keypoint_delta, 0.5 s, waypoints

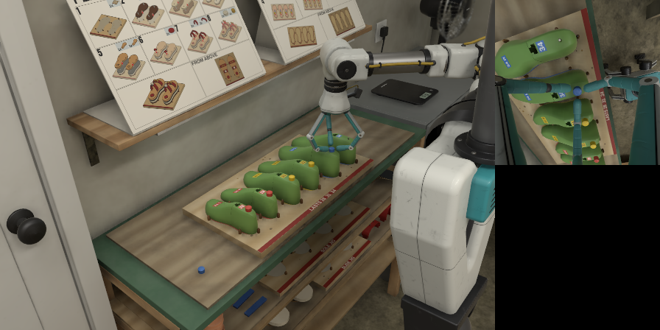R 206 693 1156, 0 100 0, 2 0 -100, 26, tips 0 -20 167, 17 9 167, -17 9 167. Base. Camera 785, -3 53 85, 100 5 0

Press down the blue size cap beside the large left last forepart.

R500500500501500484500500515t500509500i493496500m507496500 B500500500
